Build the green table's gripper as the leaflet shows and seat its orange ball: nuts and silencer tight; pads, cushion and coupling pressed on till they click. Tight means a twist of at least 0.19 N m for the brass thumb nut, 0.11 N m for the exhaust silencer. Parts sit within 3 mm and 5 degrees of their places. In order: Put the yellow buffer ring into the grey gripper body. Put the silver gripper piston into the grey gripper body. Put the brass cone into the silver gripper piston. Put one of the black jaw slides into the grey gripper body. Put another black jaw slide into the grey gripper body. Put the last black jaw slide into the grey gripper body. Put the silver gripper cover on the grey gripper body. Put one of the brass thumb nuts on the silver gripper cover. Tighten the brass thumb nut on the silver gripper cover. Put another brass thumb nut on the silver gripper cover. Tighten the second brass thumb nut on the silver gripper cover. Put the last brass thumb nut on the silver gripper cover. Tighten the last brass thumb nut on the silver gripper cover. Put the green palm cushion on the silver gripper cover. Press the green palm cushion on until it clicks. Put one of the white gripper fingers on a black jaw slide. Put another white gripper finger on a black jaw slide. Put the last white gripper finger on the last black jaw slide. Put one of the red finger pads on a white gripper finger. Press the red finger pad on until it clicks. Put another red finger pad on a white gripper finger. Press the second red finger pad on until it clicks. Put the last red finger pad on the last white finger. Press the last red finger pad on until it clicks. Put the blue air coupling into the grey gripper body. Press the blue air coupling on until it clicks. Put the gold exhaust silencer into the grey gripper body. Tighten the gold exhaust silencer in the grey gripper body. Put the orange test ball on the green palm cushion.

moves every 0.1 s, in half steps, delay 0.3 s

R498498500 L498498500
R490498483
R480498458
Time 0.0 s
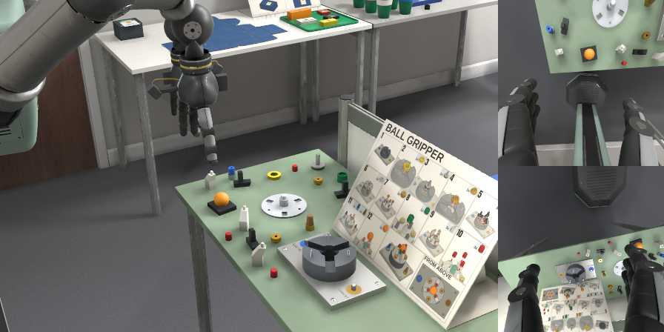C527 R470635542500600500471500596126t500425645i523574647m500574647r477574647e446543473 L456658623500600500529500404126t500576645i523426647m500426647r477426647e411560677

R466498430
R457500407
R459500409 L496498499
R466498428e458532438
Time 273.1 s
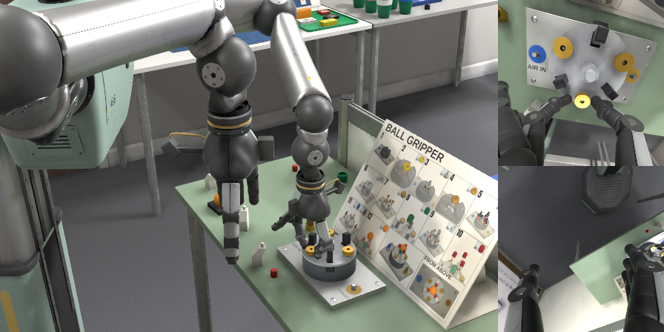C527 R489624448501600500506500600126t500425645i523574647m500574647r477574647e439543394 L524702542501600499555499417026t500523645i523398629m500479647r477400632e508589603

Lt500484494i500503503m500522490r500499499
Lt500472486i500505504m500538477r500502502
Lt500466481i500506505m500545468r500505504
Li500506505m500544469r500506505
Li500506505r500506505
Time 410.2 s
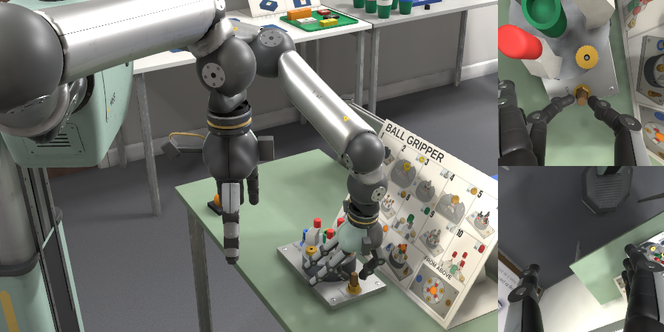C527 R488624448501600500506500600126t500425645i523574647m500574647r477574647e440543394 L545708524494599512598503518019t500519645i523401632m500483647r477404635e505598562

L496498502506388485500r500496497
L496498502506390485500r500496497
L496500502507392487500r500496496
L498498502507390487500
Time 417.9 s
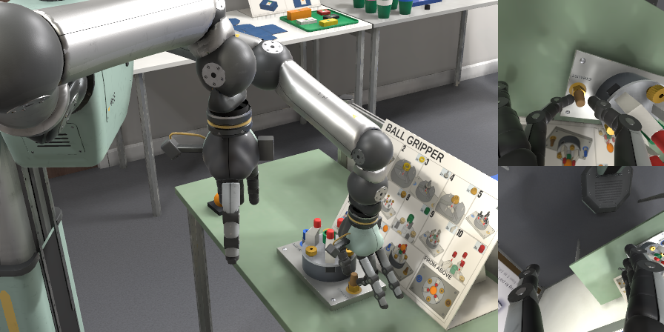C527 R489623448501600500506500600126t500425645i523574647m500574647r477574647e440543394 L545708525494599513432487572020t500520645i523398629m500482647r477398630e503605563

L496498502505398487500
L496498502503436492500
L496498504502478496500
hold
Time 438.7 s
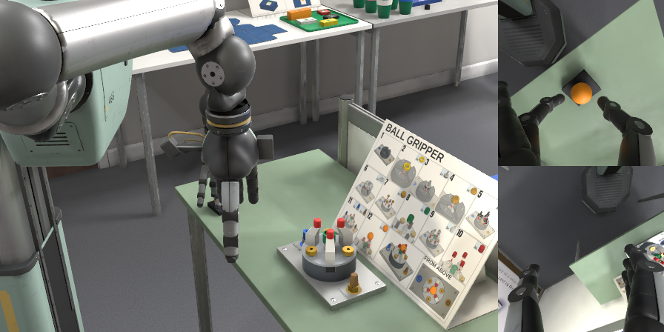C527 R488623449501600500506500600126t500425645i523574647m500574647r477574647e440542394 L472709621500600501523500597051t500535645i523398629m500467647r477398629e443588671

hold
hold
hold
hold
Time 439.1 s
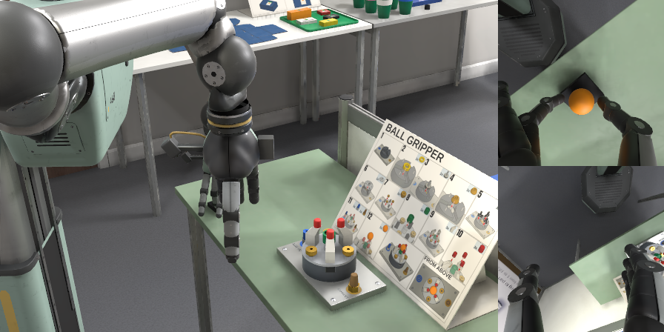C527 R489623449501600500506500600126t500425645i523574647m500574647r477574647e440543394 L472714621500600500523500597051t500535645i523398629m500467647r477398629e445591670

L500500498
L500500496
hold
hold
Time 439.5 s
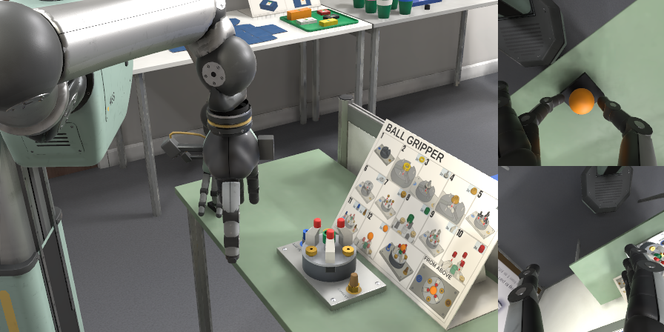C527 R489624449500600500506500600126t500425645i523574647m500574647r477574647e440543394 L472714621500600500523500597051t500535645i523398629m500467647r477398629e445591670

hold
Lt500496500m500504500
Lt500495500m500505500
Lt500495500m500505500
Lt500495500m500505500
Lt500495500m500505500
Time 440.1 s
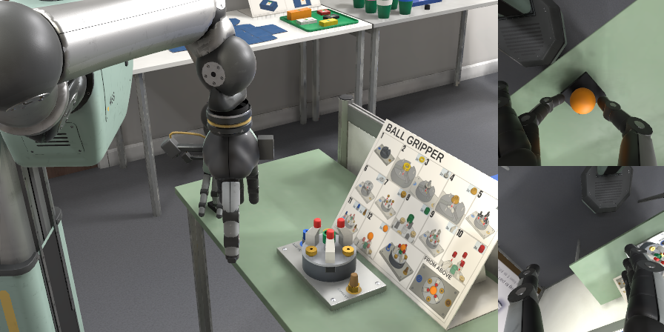C527 R489623449500600500506500600126t500425645i523574647m500574647r477574647e440543394 L472714620500600500523500597050t500535645i523398629m500467647r477398629e445591670

Lt500500499m500505500
Lt500499500m500501500
Lt500496499i500501501m500506498r500501501
Lt500491498i500506505m500510497r500505504
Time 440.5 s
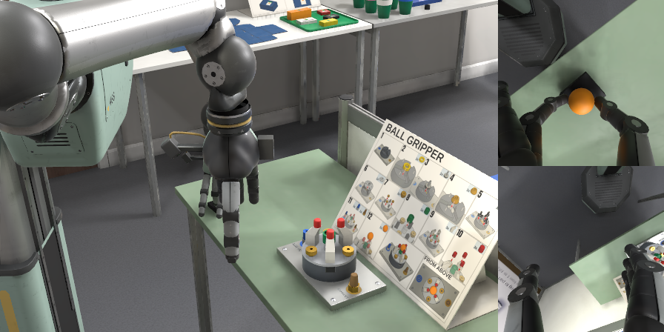C527 R489623449501600500506500600126t500425645i523574647m500574647r477574647e440543394 L472714621500600500523500597038t500529645i523398629m500473647r477398629e445591670

Lt500492498r500506505
Li500506505r500506505
Li500506505r500506505
Li500507505r500506505
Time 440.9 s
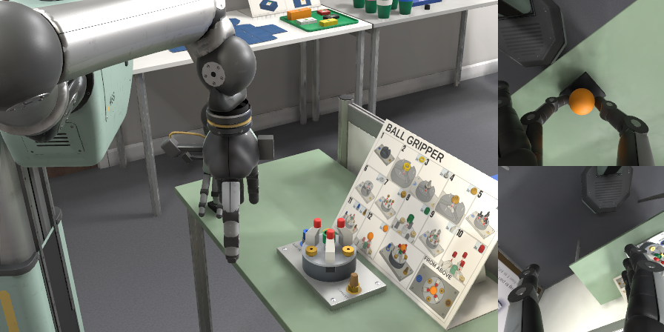C527 R489623449501600500506500600126t500425645i523574647m500574647r477574647e440543394 L472714621500600500523500597036t500528645i523399631m500475646r477399631e445591670

Li500507505r500507505
Lt500494499i500507504m500509498
L502482496i500507504
L505456491i500506504r500502501
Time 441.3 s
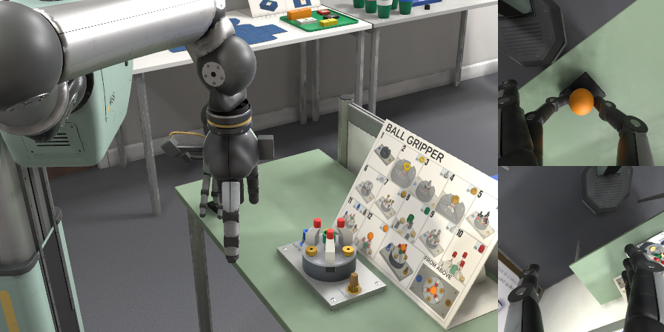C527 R489623449500600500506500600126t500425645i523574647m500574647r477574647e440543394 L472714621500600500523500597034t500527644i523407637m500476646r477406637e445591670

L523440471500502498500i500506503r500502501
L548440440500506500500i500504502r500503502
L569446416502510500500i500501501r500504502
L580456407502512500500i500502501r500503502
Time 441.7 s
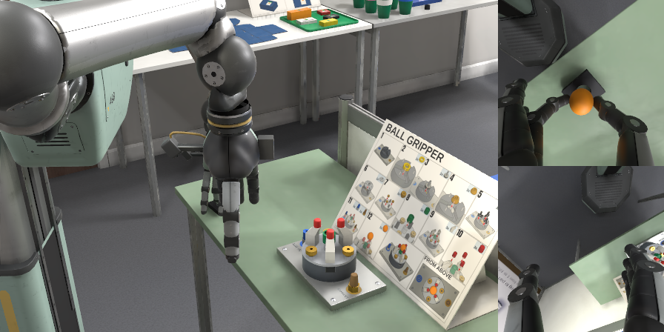C527 R489623449500600500506500600126t500425645i523574647m500574647r477574647e440543394 L473710620500600499523501597033t500527644i523415642m500476646r477412640e444590670

L582458404500514502500i500501500
L580458403500516500500i500499499r500501501e618490425
L578458403502516500500i500501500r500500499
L576458405502518500500i500502501r500498499
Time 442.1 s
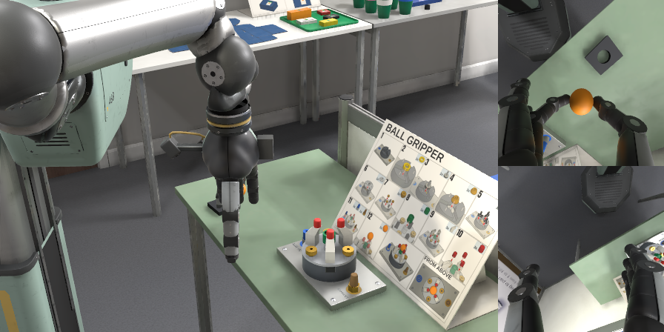C527 R489623449500600500506500600126t500425645i523574647m500574647r477574647e440543394 L487698603501600500530500596032t500526644i523418644m500476646r477416643e462591664

L578458403500518500500e585480412
L580458403498516500500i500502501r500501500e580460403
L580458405500516500500r500498499e571458398
L580458407500514498500r500499499e559452397
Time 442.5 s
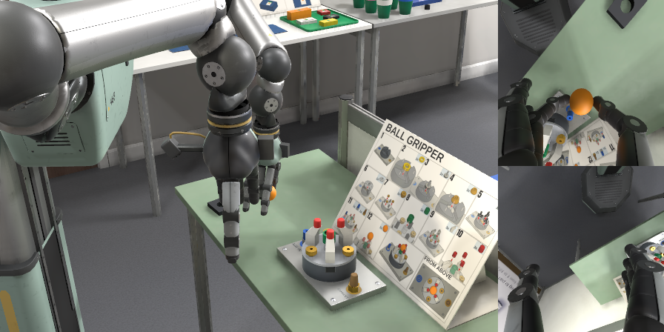C527 R489624449501600500506500600126t500425645i523574647m500574647r477574647e440543394 L505689582500600500542500591032t500526644i523420644m500477646r477415643e486588646

Re504498502 L576468407500512498500r500501500e549462396
L573486412500510498500r500499499e539486399
L552512438500506500500e526512425
L525532471e513518456
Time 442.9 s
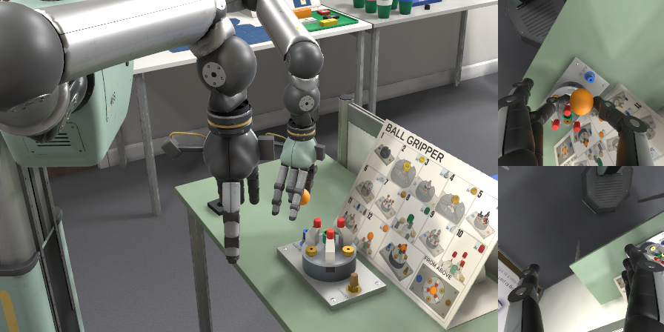C527 R489623448500600500506500600126t500425645i523574647m500574647r477574647e440542394 L523680560500600500552500585032t500526644i523422645m500477646r477412641e501579624

L502540498
L496522504
hold
hold
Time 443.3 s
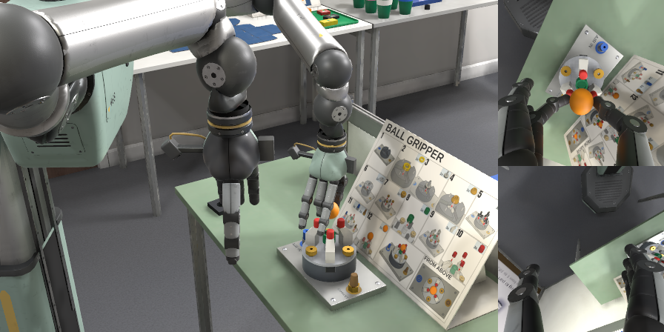C527 R489624448501600500506500600126t500425645i523574647m500574647r477574647e440542394 L535682546499600501556500583032t500526644i523422645m500477646r477416643e507579607

hold
hold
hold
hold
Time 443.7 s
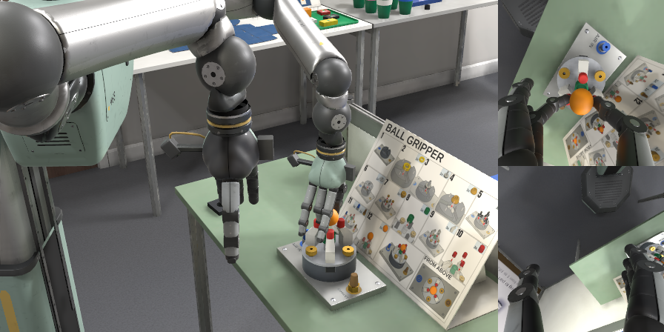C527 R488624449501600500506500600126t500425645i523574647m500574647r477574647e440543393 L534685546500600500556500583032t500526644i523422645m500477646r477416643e508581607

L498498504
L498498504
L496498504
hold
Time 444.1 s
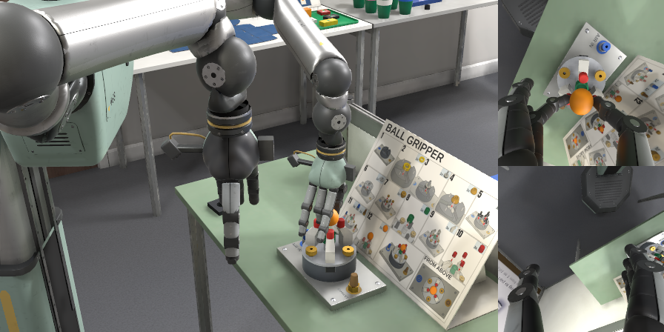C527 R489624448500600500506500600126t500425645i523574647m500574647r477574647e440543393 L534685546500600500556500583032t500526644i523422645m500477646r477416643e508581607

L498498502
hold
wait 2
L498500502
L498504502
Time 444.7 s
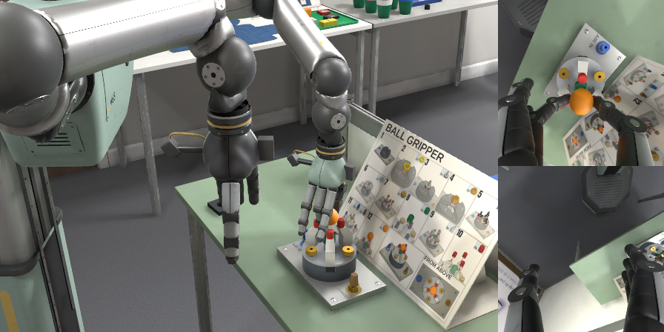C527 R489624448501600500506500600126t500425645i523574647m500574647r477574647e440543393 L534685547500600500556500583032t500526644i523422645m500477646r477416643e507581607

L496508500
L496506500
L498504502
L498502502
L498502502
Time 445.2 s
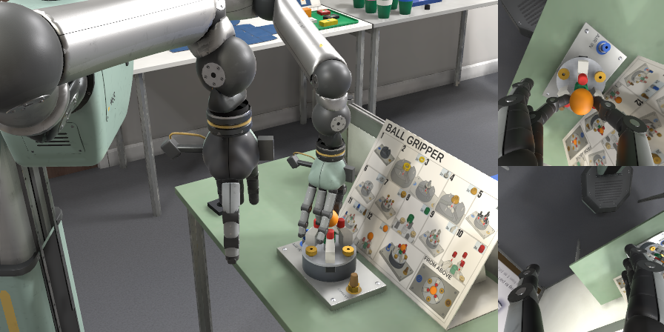C527 R489624448501600500506500600126t500425645i523574647m500574647r477574647e440543393 L534686547500600500556500583032t500526644i523422645m500477646r477416643e507581607

L498506502
L498508502
L496508502
L496508502
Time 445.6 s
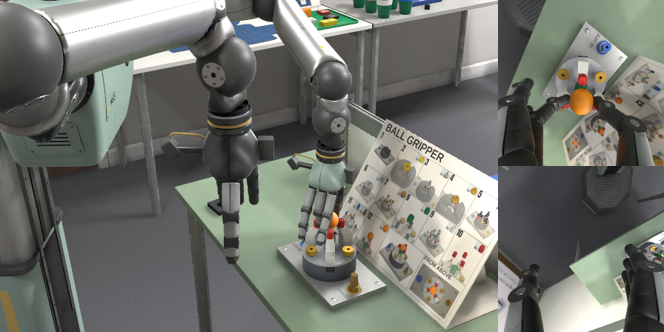C527 R489624448501600500506500600126t500425645i523574647m500574647r477574647e440543393 L534687547500600500556500583032t500526644i523422645m500477646r477416643e507582607

L498510502
L500510502
L498508502
L498504502
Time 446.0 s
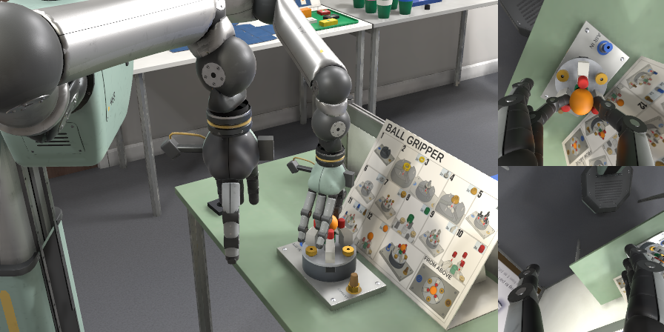C527 R489624448501600500506500600126t500425645i523574647m500574647r477574647e440543393 L534689547500600500556500583032t500526644i523422645m500477646r477416643e508583607

L498504502
L498504502
L498502500
hold
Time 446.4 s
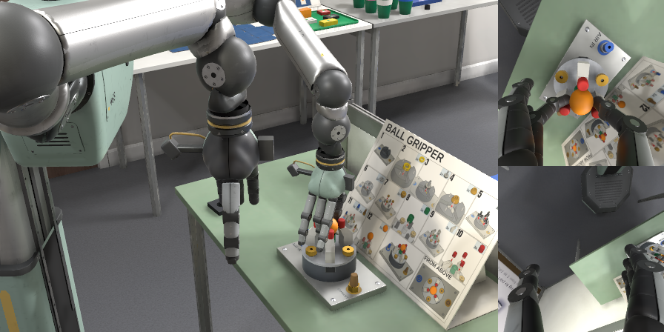C527 R489624448501600500506500600126t500425645i523574647m500574647r477574647e440543393 L534691547500600500556500583032t500526644i523422645m500477646r477416643e508584606

hold
hold
Lt500497500m500505499r500498499
Lt500499500m500501500r500499500
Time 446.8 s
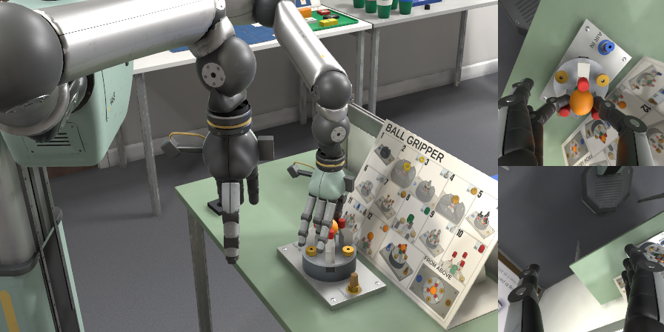C527 R489624448501600500506500600126t500425645i523574647m500574647r477574647e440543393 L534692547500600500556500583032t500526644i523422645m500477646r477416643e508585606

Lt500501500m500499500
Lm500499500
Lt500501500m500499500r500501500
Lt500501500i500498499m500498500r500499500
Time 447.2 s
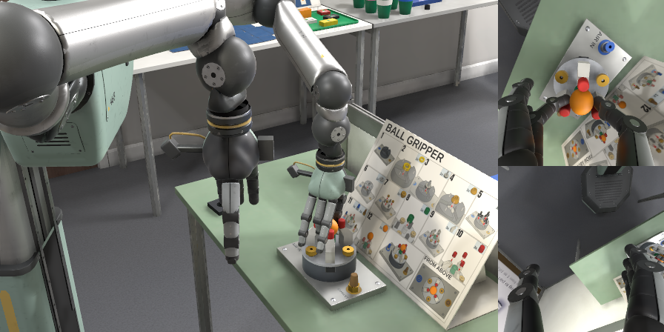C527 R489624448501600500506500600126t500425645i523574647m500574647r477574647e440543393 L534692547500600500556500583033t500527645i523422645m500476647r477415643e508585606

Lt500505500i500496498m500494500r500496498
Li500496498m500494500
Lm500497500
hold
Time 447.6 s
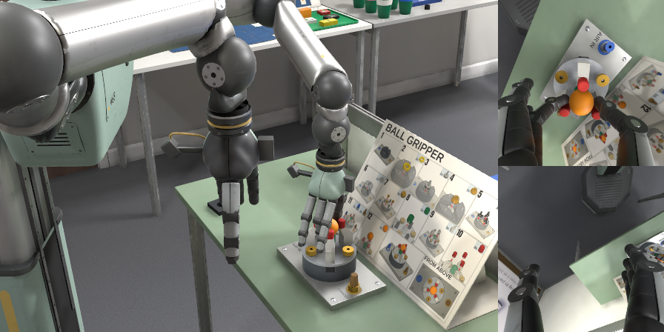C527 R489624448500600500506500600126t500425645i523574647m500574647r477574647e440543393 L534692547500600500556500583037t500529645i523421645m500474647r477415642e508585606

L498482502t500500499i500492496r500495496
L498454502t500499500i500487492r500494496
L492420499i500488492r500488491
L479394492i500490493r500490492e496422504
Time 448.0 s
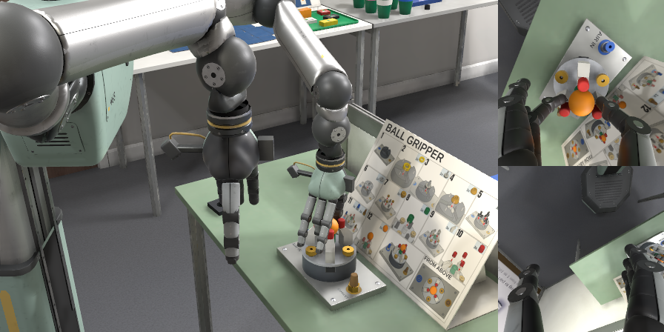C527 R489624448500600500506500600126t500425645i523574647m500574647r477574647e440543393 L534692547500600500556500583045t500533645i523418643m500470647r477413641e508585606

L456390483i500491493r500495496e494406497
L430400469r500496497e491408487
L426422468t500501500i500496497r500495496e491430487
L439442473r500496497e492446483
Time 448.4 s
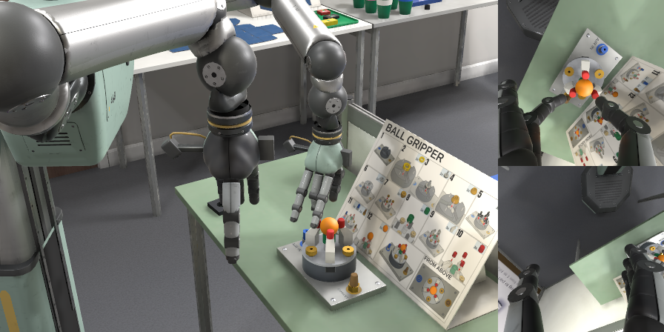C527 R489623449500600500506500600126t500425645i523574647m500574647r477574647e440543393 L532673545501600500556500583044t500532645i523403634m500470647r477405635e507574608

L460468484r500496496e492456485
L481488496i500498498r500496496
hold
hold
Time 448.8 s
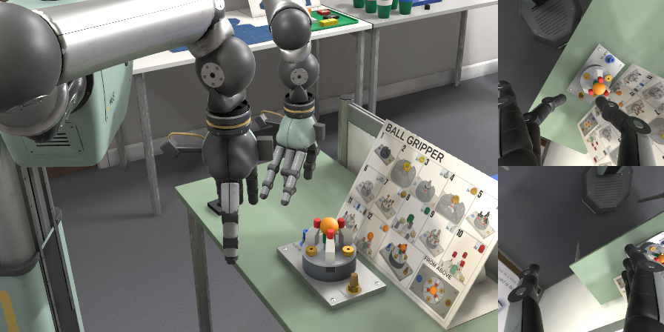C527 R488623448501600500506500600126t500425645i523574647m500574647r477574647e440543393 L517658538501600500556499583045t500532645i523399631m500470647r477401633e505558606

hold
hold
hold
hold
